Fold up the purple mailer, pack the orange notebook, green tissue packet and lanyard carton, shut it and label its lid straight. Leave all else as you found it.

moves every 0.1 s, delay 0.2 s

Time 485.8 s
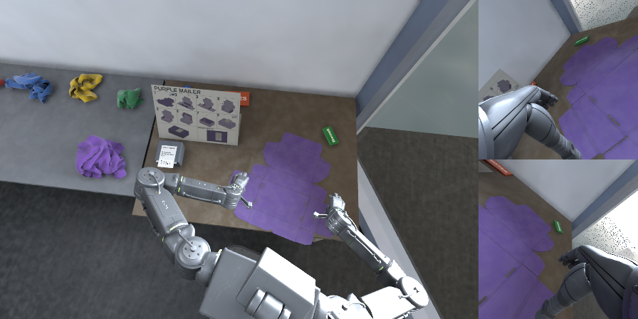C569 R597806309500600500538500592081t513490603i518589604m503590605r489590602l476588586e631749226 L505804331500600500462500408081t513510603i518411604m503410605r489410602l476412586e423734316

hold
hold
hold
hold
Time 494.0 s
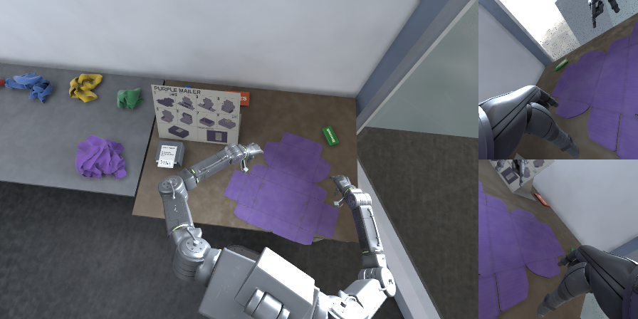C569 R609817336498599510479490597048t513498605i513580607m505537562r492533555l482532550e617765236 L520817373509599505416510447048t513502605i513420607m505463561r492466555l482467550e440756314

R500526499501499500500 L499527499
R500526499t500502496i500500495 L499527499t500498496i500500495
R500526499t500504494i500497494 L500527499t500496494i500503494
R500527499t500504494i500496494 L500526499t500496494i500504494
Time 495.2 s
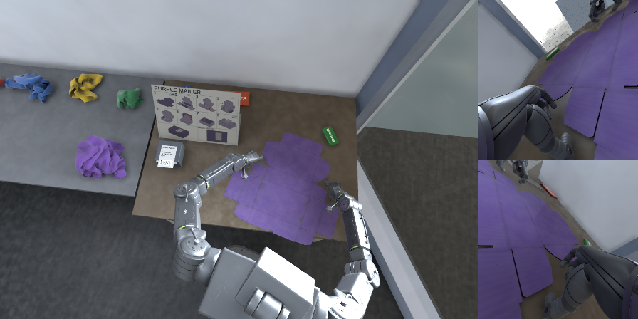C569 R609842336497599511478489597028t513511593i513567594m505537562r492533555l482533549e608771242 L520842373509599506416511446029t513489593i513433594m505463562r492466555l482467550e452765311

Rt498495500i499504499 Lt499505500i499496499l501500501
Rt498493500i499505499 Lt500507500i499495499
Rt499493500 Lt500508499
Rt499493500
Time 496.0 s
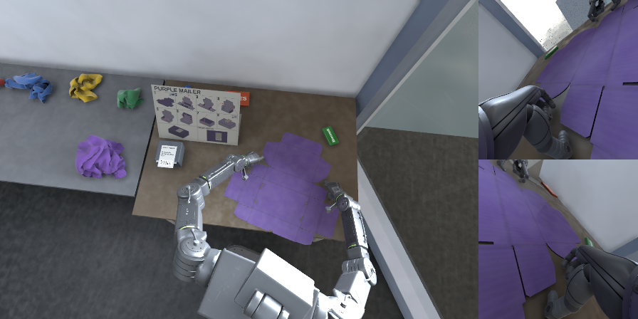C569 R609844336498599511478489597029t512511591i513569591m505537562r492534556l482533550e606772244 L521844373509599506416510446028t512488591i513431591m505463562r492466556l482467550e455766311

R490499501 L507500494
R491500500 L506500494t503506499
R493500500t503499499 L505501495t503503499
Rt503500499 L503501496t504501499
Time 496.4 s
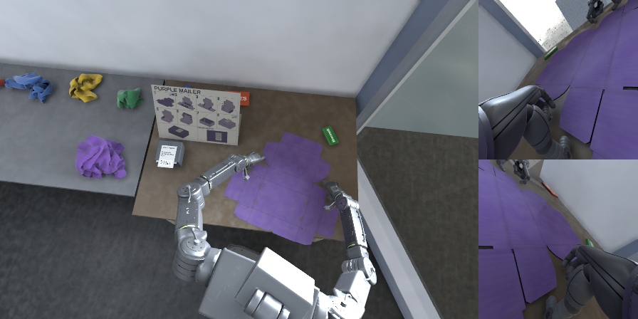C569 R607843337498599510478489597036t511505591i513569591m505537562r492534556l482533550e606772244 L522844372508599506416510446035t510495591i513431591m505463562r492466556l482467550e455766311

R497500499t503501498 L502501497t504499499
R498498499t502502498 L501499497
R498495499t502502498 L501496497t504498498
R498492500t502502498 L502492498t504498498
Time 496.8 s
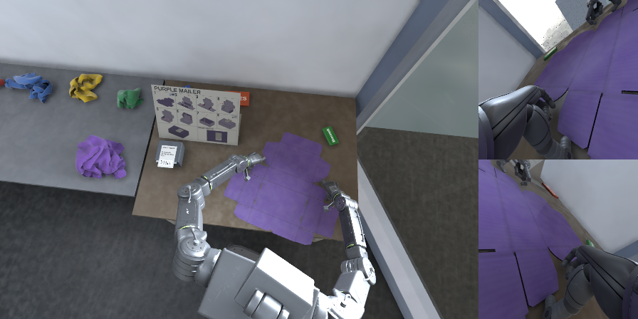C569 R606843337498599510478489597035t512506591i513569591m505537562r492534556l482533550e606772244 L523844372508599506416510446035t512495591i513431591m505463562r492466556l482467550e455766311

R497488500t502502498 L502489498t504497498
R496485500t503502498 L503485497e494493504
R495483500 L505482496t504498498
R491478502t505501498 L509477495t505498498
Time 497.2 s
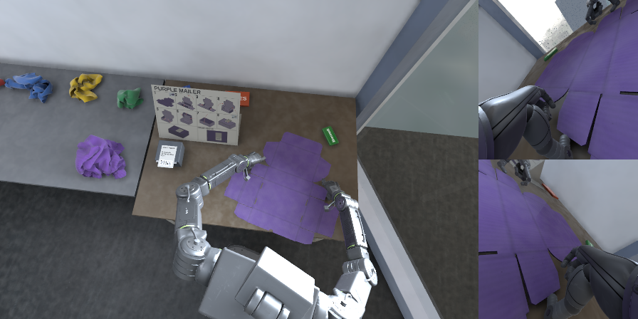C569 R606842337498599510478489597032t511508591i513569591m505537562r492534556l482533550e607772242 L523842372508599506416510447033t511492591i513431591m505463562r492466556l482467550e453766311

R487474504 L513473494
R482471507t506500498 L519471492
R477472509 L524472490t506499498
R472476511t507500498 L528476489t507499498
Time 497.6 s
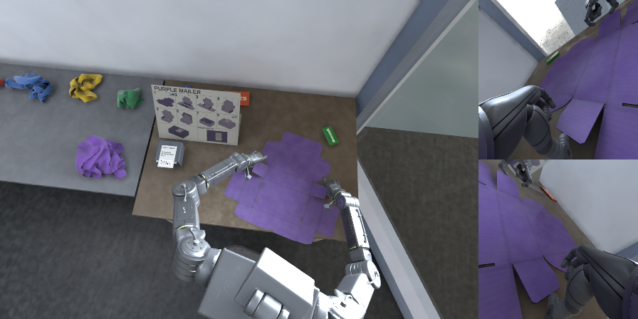C569 R604835338498599510477489597031t510510591i513569591m505537562r492534556l482533550e609771241 L525835371508599506416510447031t511491591i513431591m505463562r492466556l482467550e450763312

R469481512 L532481488
R466488513 L534488487
R465495513t505498499 L535495486
R464502514t503497499 L536503485t503503499
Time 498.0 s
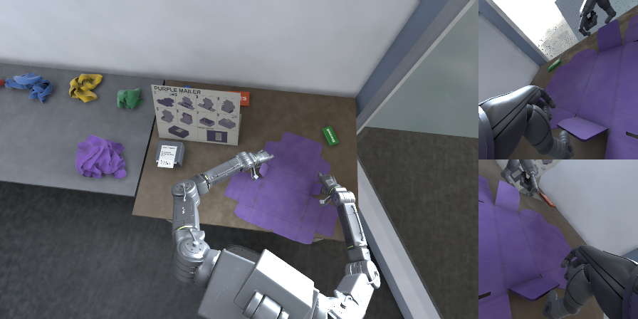C569 R597827341498599510477489597029t514512590i513569591m505537562r492534556l482533550e609770242 L532827367508599506416510447029t514488590i513431591m505463562r492466556l482467550e451762313

R465509513t502496499 L535510485t501504499
R466518512t500495500 L534518486t499504500
R468525511 L531526487t498505500
R471528510t498496499 L528527488t497504499
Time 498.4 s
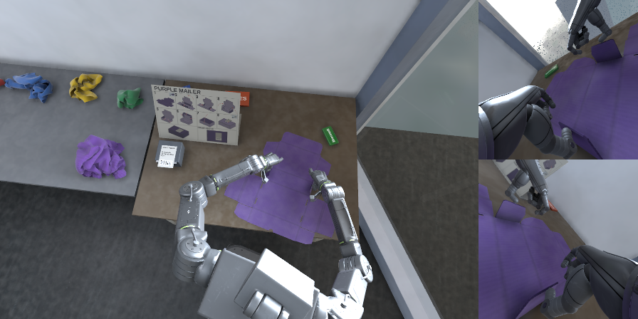C569 R587826345497599510478489597028t517512590i513569591m505537562r492534556l482533550e604772246 L542826364509599506416510447028t518488590i513431591m505463562r492466556l482467550e457764312

R474530508t498497499 L523530488t497503499
R481528505t498498499 L517527490t497502499
R488520502t498499499 L510521493
R494502496 L502502494
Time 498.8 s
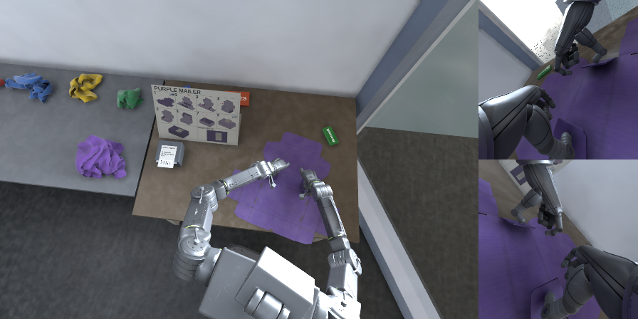C569 R579834349497599510478489597033t515508591i513569591m505537562r492534556l482533550e596775250 L551835360509599506416510446032t514492591i513431591m505463562r492466556l482467550e467768310

R499482490 L494482492t500500499
R503464480t499500499 L485464488500499500500
R507453471500501500500 L475453484e453494504
R515456460500502500500t500501499e535500459 L462456481500498500500
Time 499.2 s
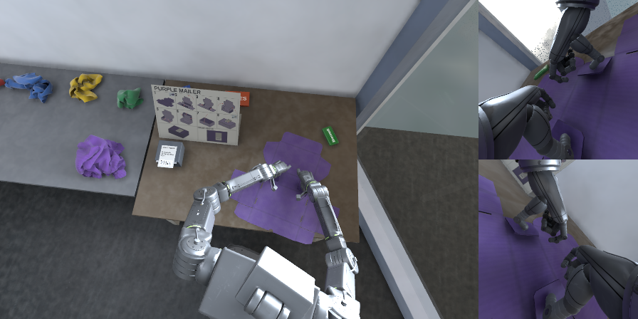C569 R576836348498599510478489597033t513508591i513569591m505537562r492534556l482533550e593775251 L553837358509599506416510446032t513492591i513431591m505463562r492466556l482467550e470770308

R523464451500504500500 L449463480500497500500t500500499
R530473444500504500500t501501500 L440473480500496500500t500499500
R534480440500505500500 L434480480499495500500
R538487441499505500500 L432487483499495500500
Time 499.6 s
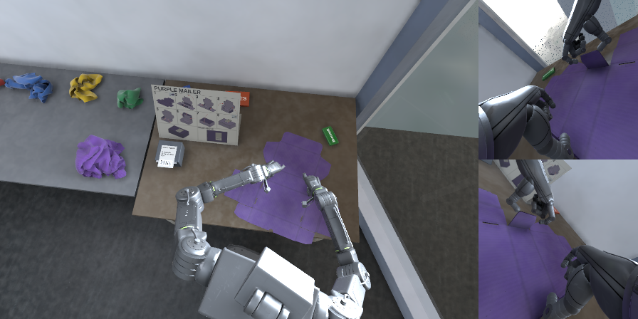C569 R580824337498599511481489597031t512509591i513569591m505537563r492534556l482533550e602776239 L541824353509599507418511444032t513491591i513431591m505463562r492466556l482467550e453768308

R542494443499505500500 L431494486499494500500
R546504449499505500500 L431504494500494500500
R550513454500505500500 L432513501500494500500
R554521460500506500500 L433521507500495500500
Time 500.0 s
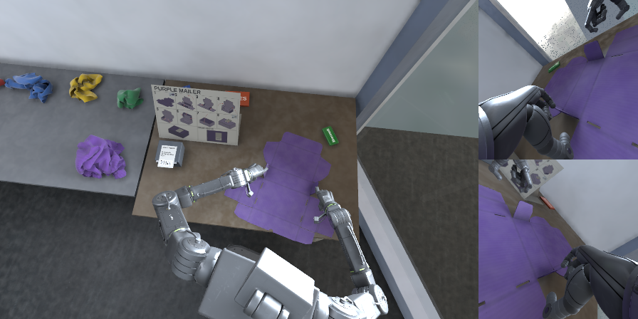C569 R592820319499599511486489598031t513509591i513569591m505537563r492534556l482533550e613773221 L521820348509599507421511440031t513491591i513431591m505463562r492466556l482467550e433764303

R556526463500506500500 L434526511500495500500
R551531468500505500500 L441530511500495501500
R543534473500505500500 L450534510500495501500
R529538482 L467538507
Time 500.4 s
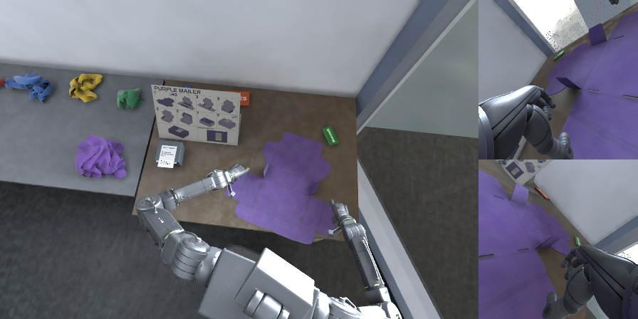C569 R608826306499599511492489599031t513509591i513569591m505537563r492534556l482533550e619767208 L500826351509599507425511435031t513491591i513431591m505463562r492466556l482467550e420758298

R516540489 L481541504
R507536495 L493536501
R501528498 L498528499500500500500
R500517500 L500517499
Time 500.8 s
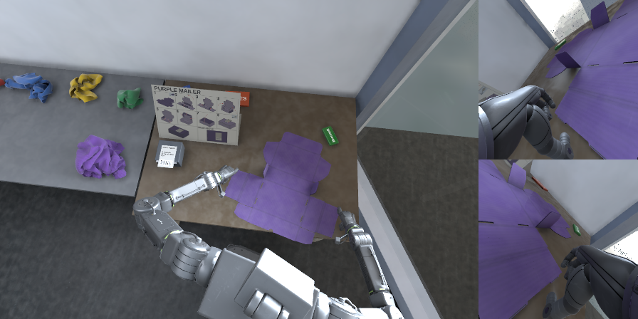C569 R617838301499599511495489599031t513509591i513569591m505537563r492534556l482533550e621765205 L490838353508599507427511432031t513491591i513431591m505463562r492466556l482467550e418758296

hold
hold
hold
hold
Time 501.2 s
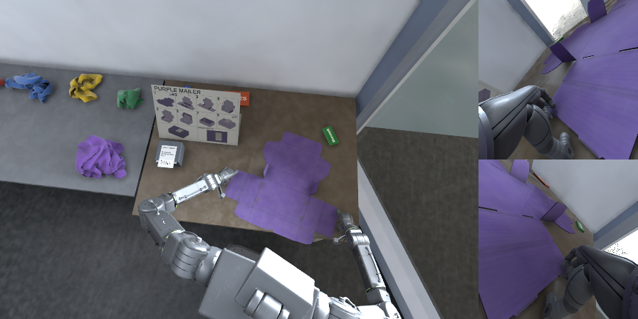C569 R617844301499599511495489599031t513509591i513569591m505537563r492534556l482533550e619767207 L490844353508599507427511433031t513491591i513431591m505463562r492466556l482467550e421761296

hold
hold
hold
R500501499t499500500
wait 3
R497501502 L503500499t501501500
R495500505 L507500499
R492500506 L509500498
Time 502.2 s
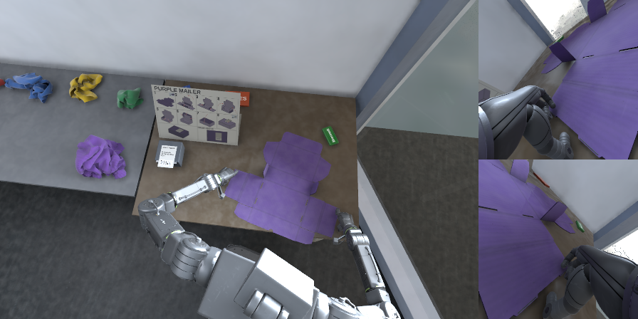C569 R617844301499599511495489599031t513510591i513569591m505537563r492534556l482533550e619767208 L490844353508599507427510433031t513490591i513431591m505463562r492466556l482467550e421761296

R491500505 L510500497
R492500503 L508500497
R493500502t501499500 L506500497
R495500501500500500500
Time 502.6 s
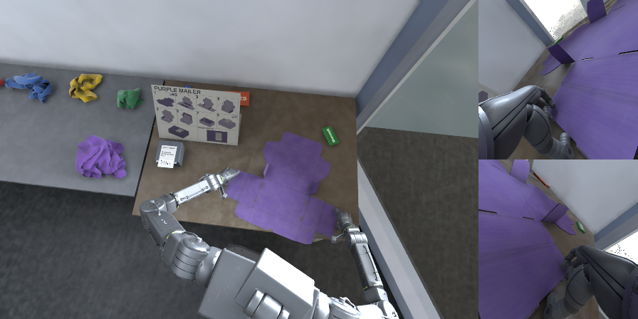C569 R615844302499599511495489599031t511509591i513569591m505537563r492534556l482533550e618769208 L492844353507599507427510433031t512491591i513431591m505463562r492466556l482467550e422762296

Rt504500500
R498498500t506500500 L502498499
R498495500t507501500 L502495499t505499500
R497492500t508501500 L502491499
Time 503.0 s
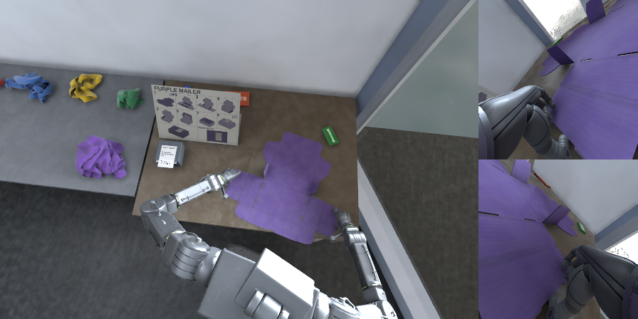C569 R615844303500599511495489599032t508509591i513569591m505537563r492534556l482533550e617769209 L493844352507599507427510433032t509492591i513431591m505463562r492466556l482467550e423763295

R496488500t508501499 L503488498t507498499
R495485501t508501499 L504484497t508498499
R494482502t509501499 L506482496
R491480503t509501499 L509480496t509499499
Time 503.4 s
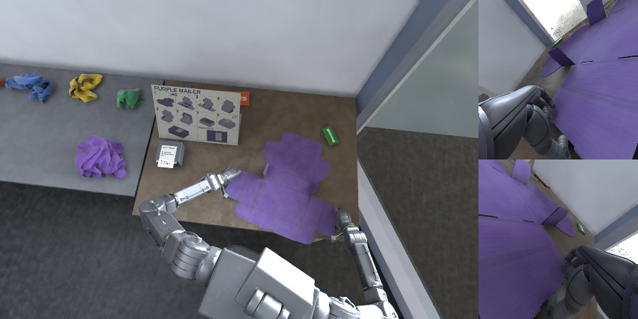C569 R614842303500599510495490599032t509509591i513569591m505537563r492534556l482533550e617769208 L493842352507599507427510433032t509491591i513431591m505463562r492466556l482467550e422762295

R489480504t510502499 L512479495t510499499
R486480505t511502499 L514479494t511499499
R483481506 L517480493
R480483507 L520482492t512499499
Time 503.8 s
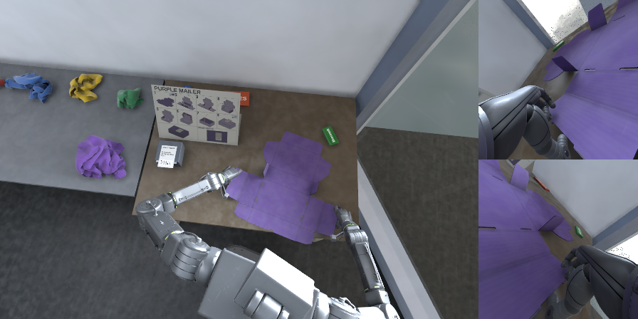C569 R613835303500599510494490599031t509509591i513569591m505537563r492534556l482533550e618768207 L494835352507599507426510433031t509491591i513431591m505463562r492466556l482467550e420760295

R478485508t512501498 L522485492t513499499
R476489509 L524488491t513499498
R475492510 L526492490e510510500
R473496511t510499499 L528496490t511501499
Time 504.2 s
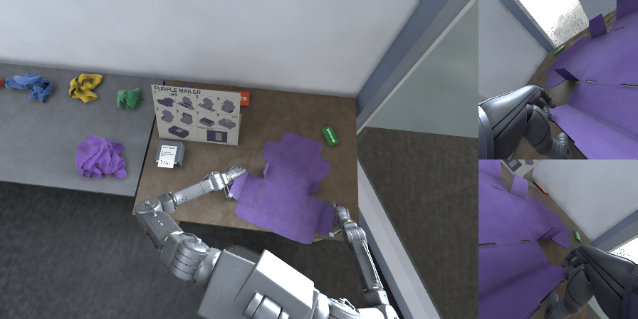C569 R609830305500599510494490599030t511510591i513569591m505537563r492534556l482533550e618768206 L498830350507599507426510433030t510490591i513431591m505463562r492466556l482467550e420760295

R472499511t507497499 L528499490t507503499
R470501512t505496500 L530501488t505505500
R468504511t503495500 L531504487t502505500
R467509511t500494500 L532509486t500506500
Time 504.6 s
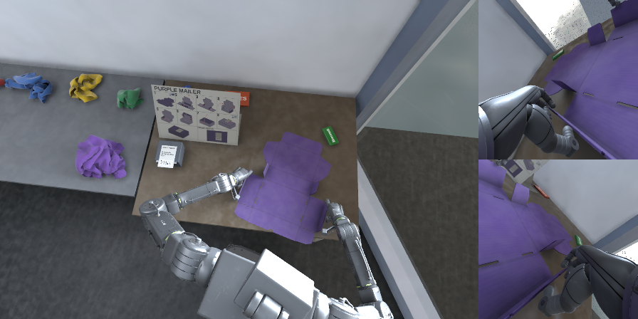C569 R600826309499599510495490599027t521513590i513569591m505537563r492534556l482533550e615771208 L507827347507600506427510433027t522487590i513431591m505463562r492466556l482467550e423762296

R468515510t498495500 L530514486t498505500
R471520509t497496500 L527519487t497504499
R476523508t497497499 L523523489t497503499
R482524506t497497499 L518524492t496502499
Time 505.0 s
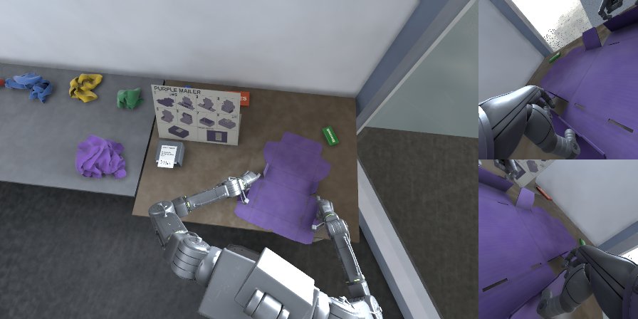C569 R591829312499599510495490599032t521509591i513569591m505537563r492534556l482533550e608777212 L517829343508599507427510433032t521492591i513431591m505463562r492466556l482467550e429769294

R486522505t496498499 L513522494t496501499
R491516503t495499499 L508516496t495501499
R495509501t495500499 Lt495500499
Rt496501498 Lt495500499
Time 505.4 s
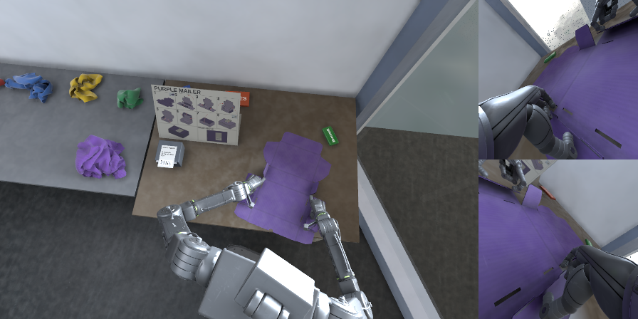C569 R585837315499599510495490599034t516507591i513569591m505537563r492534556l482533550e602781215 L522837340508599507427510433033t516493591i513431591m505463562r492466556l482467550e436774292

Rt497501498 Lt497499498
hold
Rt499500499
Rt500500499 Lt500500499
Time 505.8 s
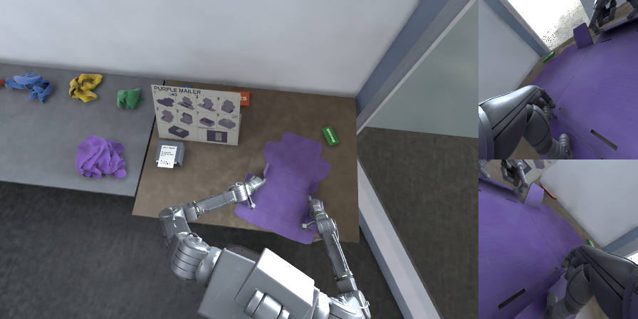C569 R584838315499599511495489599032t511509591i513569591m505537563r492534556l482533550e601782215 L523838340508599507427510433032t511491591i513431591m505463562r492466556l482467550e437775291

Rt501500499
Lt501501499
Rt502500499 L501500500
Rt502499499 Lt502501499
hold
Rt502499499
hold
Lt501501499
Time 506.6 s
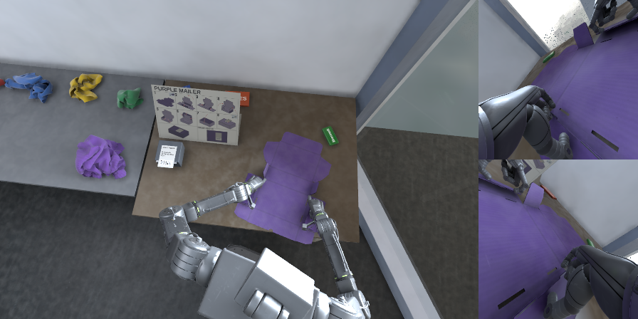C569 R584838315499599511495489599030t512510591i513569591m505537563r492534556l482533550e601782215 L523838340508599507427510433031t512490591i513431591m505463562r492466556l482467550e437775292

Rt501498499
Lt502502499
hold
R498489498 L500488497
R497469496 L500467494
R492455492 L501452492500502500500t502503500i500499501
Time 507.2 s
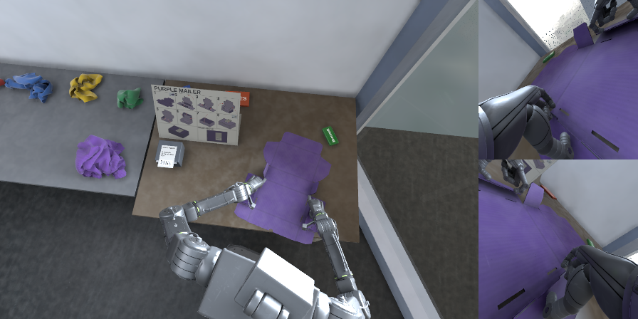C569 R584838315499599511495489599031t513510591i513569591m505537563r492534556l482533550e601782215 L523838340508599507427510433031t513491591i513431591m505463562r492466556l482467550e438775292

R486451487500499500500 L504448491500505501500
R476462480t500499500 L510457492500510502500t501505504i500497504
R466479472500497500500t499500500 L517472494500516502500t499502503
R457494466500497500500 L523484496499520503500t498503505i500495505
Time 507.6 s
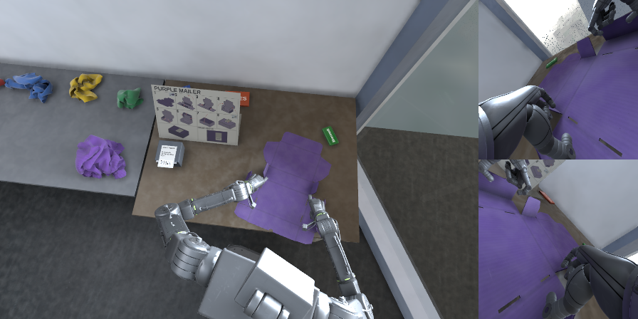C569 R582826313500599511495489599031t513509591i513569591m505537563r492534556l482533550e603780213 L524825338508599507425510434034t515493591i513430592m505463562r492466556l482467550e434772293

R451505462500496500500 L526493496499523503500
R447510460500496500500 L527496496499525503500t499503505i500495505
R446512459500496500500 L527497496499526503500t499503505
R447513460500496501500 L528497496499526503500t499503504i500497505e525485529
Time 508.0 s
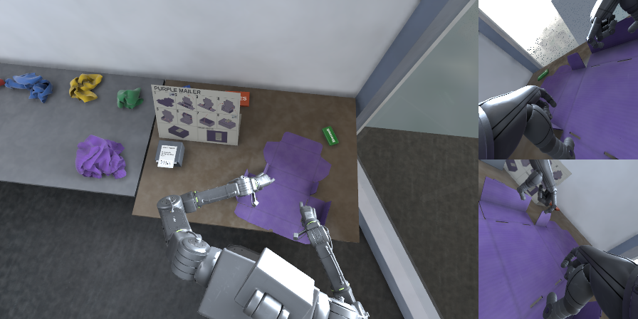C569 R571823304499599511492489599031t513509591i513569591m505537563r492534556l482533550e599782206 L530820337506600505415508448040t513496596i513424598m505463562r492466556l482467550e437769300

R450515462 L528497497499525503500t500504504i500498504
R457520470500497500500 L528497497499525503500t500503503i500497503
R467526480500498500500 L528497497499525503500t501503503i500497502
R477532491 L528497497499525503500t500504502i500497501
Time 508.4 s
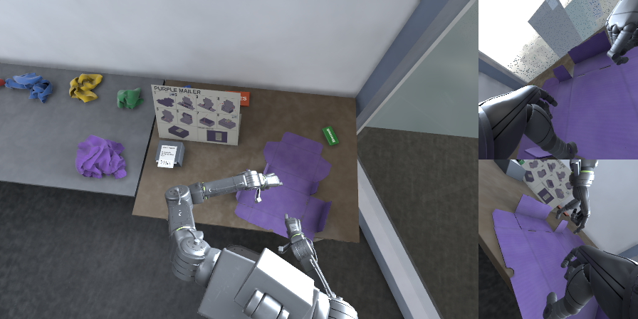C569 R553828291499599511488489599031t513509591i513569591m505537563r492534556l482533550e590784197 L539819336503600503403504477048t513502603i512419604m505463562r492466556l482467550e444765308

R484536498e485505504 L528498497499525504500t500504500i501497500
R490535501 L528499497499525504500t500504499
R494528503 L527500496499525503500t500504499i500497499
R498518502 L524506496500522502500t500504499i500497499
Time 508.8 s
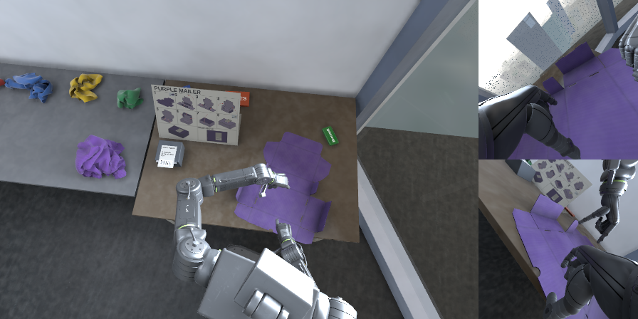C569 R545838288499599511486489599031t513509591i513569591m505537563r492534556l482533550e583786194 L548819335500600501400500503055t513506604i513415605m505463562r492466556l482467550e454762315

R500509501 L519516496500517502500
L513528497500512501500
L507540498
L503546499
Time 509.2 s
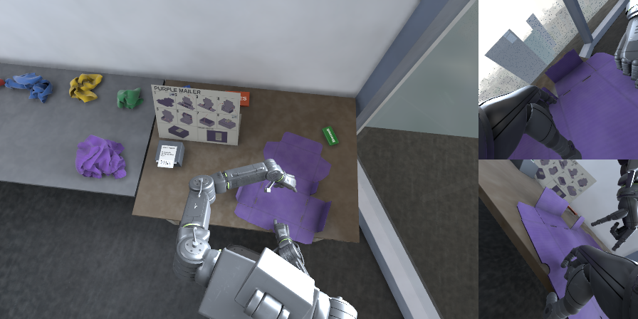C569 R544844289499599511486489598031t513509591i513569591m505537563r492534556l482533550e581786195 L555822334497600501403497526060t513510603i513412604m505463562r492466556l482467550e466760317

L500546499
L499540499
L499531499
L499523499
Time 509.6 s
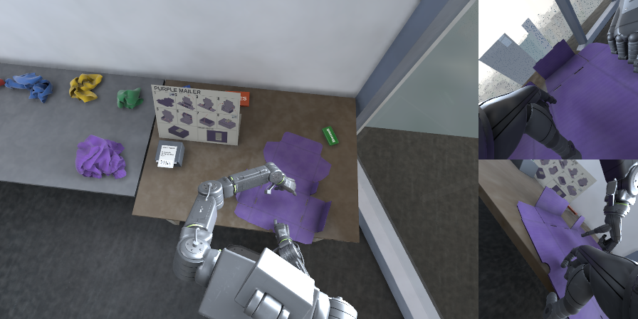C569 R544844289499599511486489598031t513509591i513569591m505537563r492534556l482533550e581787196 L557835334497600500405497530061t513511603i513411604m505463562r492466556l482467550e474765313

L499517499
L499513499
L499513499
hold
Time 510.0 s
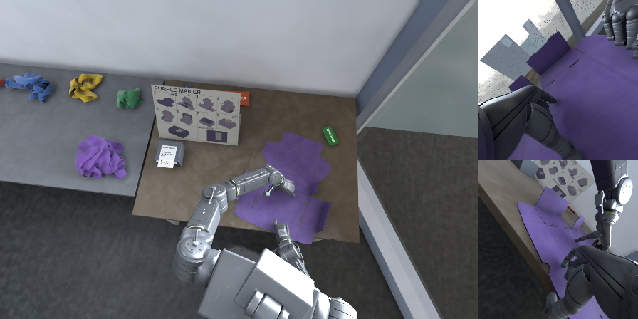C569 R544844289499599511486489598031t513509591i513569591m505537563r492534556l482533550e581786196 L556841334498600501405498530061t513511603i513410604m505463562r492466556l482467550e478767310

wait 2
Li500502501
Lt500499501
hold
Lt501498501
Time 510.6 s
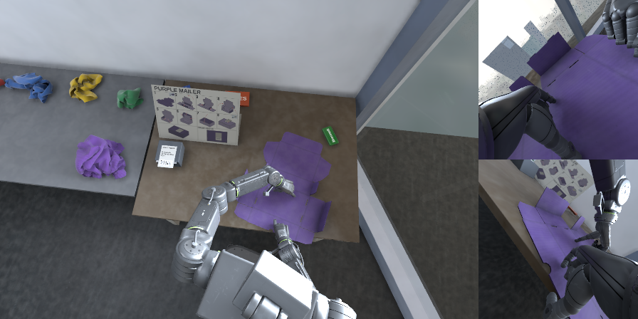C569 R544844289499599511486489598031t513509591i513569591m505537563r492534556l482533550e581786196 L557842334500600501405500530062t512512603i512410604m505463562r492466556l482467550e478768309

R502501503
R503501503 Li501502501
hold
Lt501497501
hold
Lt500497501
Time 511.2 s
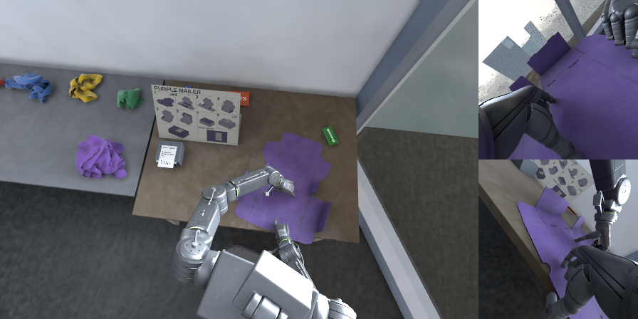C569 R544844289499599511486489598031t513509591i513569591m505537563r492534556l482533550e581787196 L557842334500600501405500530062t513512603i513410604m505463562r492466556l482467550e478768309

Li500503501
hold
R502501504 Lt500496501
R503501507
R503501509 Li501504501
R504501509 L500512500500500502500
R504501508 Li501504502
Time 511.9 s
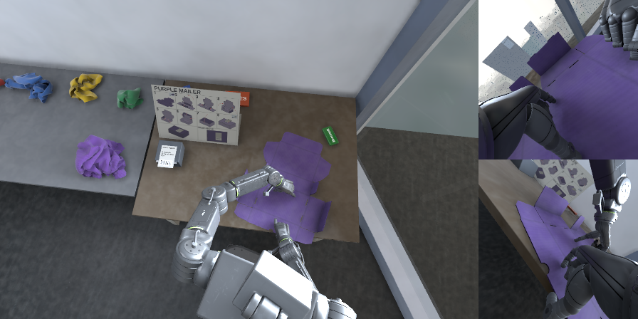C569 R545844290499599511486489598031t513509591i513569591m505537563r492534556l482533550e581787197 L557842334500600501405500530062t512511603i513410603m505463562r492466556l482467550e478768309

R504501507
L499512499t500495502i500504502
R503501504 Lt500494502
hold
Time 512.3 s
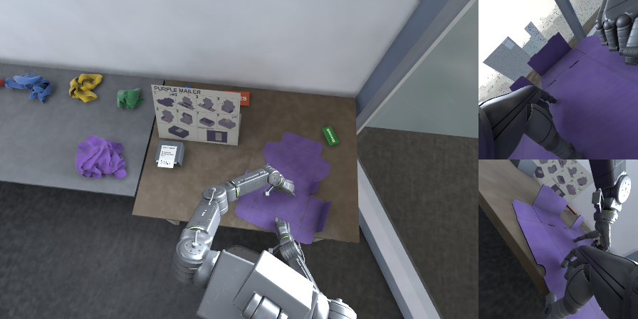C569 R545844292499599511486489598032t513508591i513569591m505537563r492534556l482533550e581787199 L557842334500600500405500530063t513512603i513411604m505463562r492466556l482467550e478768309

Rt499502500
R502501503t498502500 Lt501493502
hold
Rt497503499
Li502504501
Rt497503499 Lt501492502
R502502504t496503499
R503501506
R504500508 Lt501491502
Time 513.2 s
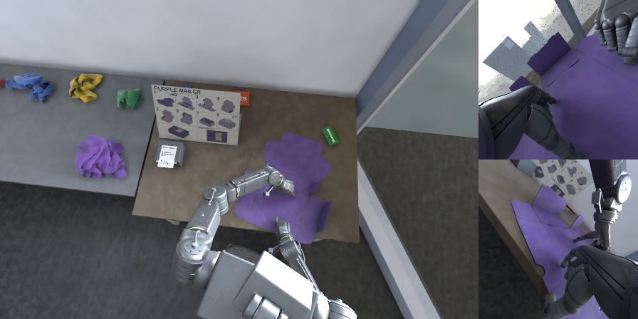C569 R546844292499599511487489599032t514509591i513569591m505537563r492534556l482533550e582787199 L557842334500600501405500530062t513512602i513412604m505463562r492466556l482467550e478768309

R504499508t496503499 Li502503501
R504497508 Lt501493501
R503496507 Lt501494501
R503494506t495505498 Lt501495500
R503491506t495506498 Lt501495501
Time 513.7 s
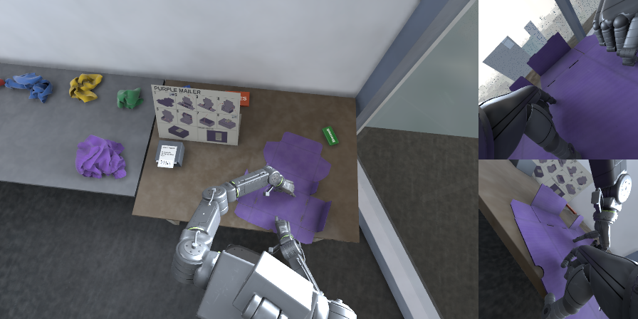C569 R546844293499599510487490599033t514507592i513569591m505537563r492534556l482533550e582787200 L557842334500600501405499530061t512511603i512411604m505463562r492466556l482467550e478768309

R503489506t495507497
R503485508t494507497
R504482510 Li503503501
R505479512t494507496 Lt502494501
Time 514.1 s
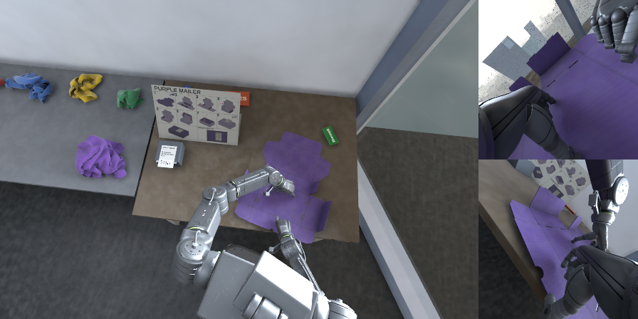C569 R546841293499599511487489599033t514507592i513569591m505537563r492534556l482533550e582787200 L557842334500600501405500530062t512512602i512411604m505463562r492466556l482467550e479768309

R506478515 L498512499500500502500
R507478518 Li504503501
R507481519
R506487516t495506496 Lt503495501
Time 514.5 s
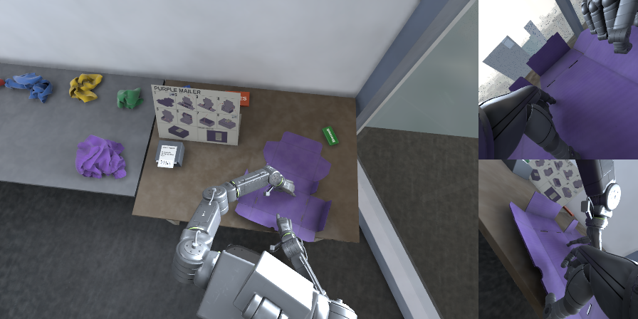C569 R547836294499599510487489599032t513508592i513569591m505537563r492534556l482533550e584787201 L557842334500600501404499530062t512512602i512411604m505463562r492466556l482467550e479768309

R505495506500501500500t496505496
R507502491500505500500
R509506477501509500500 Li504504501
R513509469503513500500t497500498 Li504504501
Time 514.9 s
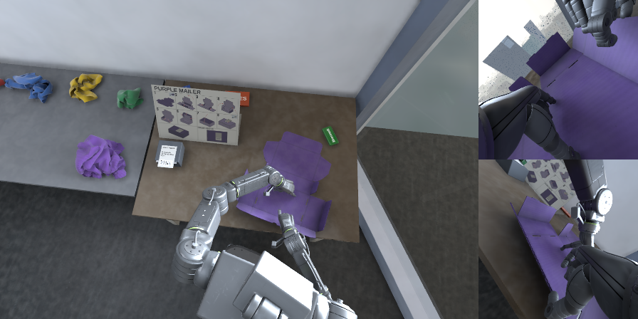C569 R548830298499599510487490599028t511512590i513569591m505537563r492534556l482533550e585787204 L557842334500600501404499529062t512512602i512411604m505463562r492466556l482467550e478768309

R516511468506514500500t498498499
R520515473511515500500t502495501 Li503503501
R523518479515515499500t504494502
R526520484518514498500 Li503502500
